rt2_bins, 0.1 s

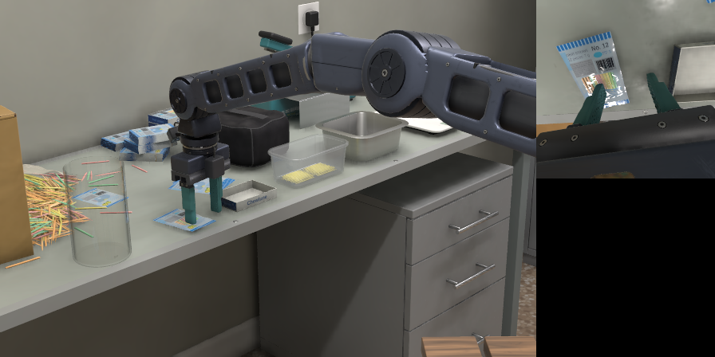R 901 609 14, 0 0 -100, 81 -59 0, 60. Camera -643 416 648, 94 4 -35, 4 -100 -3

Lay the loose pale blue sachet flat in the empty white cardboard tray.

0 121 129 128 128 128 122 116
